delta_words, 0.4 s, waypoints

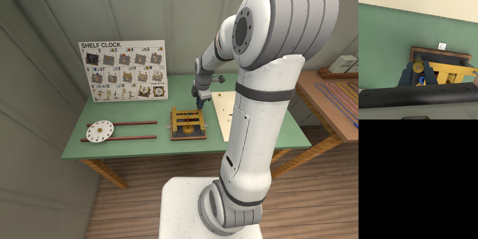R 105 543 507, 1 100 0, 28 0 -96, 22. Camera 625, 0 80 60, 100 0 0

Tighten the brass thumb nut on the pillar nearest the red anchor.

R left 1 up 1 tipaway 1 cw 53 tipleft 1 close 7
